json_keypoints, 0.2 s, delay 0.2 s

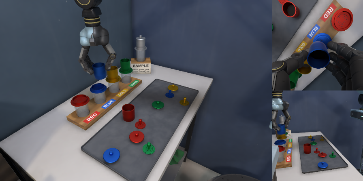R 800 275 206, 0 0 -100, 71 71 0, 50, tips 0 -36 176, 30 32 178, 0 37 178, -30 31 177. Camera 217 680 530, 56 -62 -55, -75 -66 -2
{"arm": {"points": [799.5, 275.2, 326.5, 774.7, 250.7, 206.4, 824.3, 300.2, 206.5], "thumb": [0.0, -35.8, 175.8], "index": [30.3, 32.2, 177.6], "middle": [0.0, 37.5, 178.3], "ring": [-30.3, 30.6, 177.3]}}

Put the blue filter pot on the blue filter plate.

{"arm": {"points": [809.8, 292.0, 292.1, 791.5, 273.4, 171.8, 830.4, 312.1, 172.4], "thumb": [0.0, -30.1, 174.9], "index": [30.3, 30.7, 177.6], "middle": [0.0, 30.0, 177.7], "ring": [-30.3, 30.4, 176.9]}}
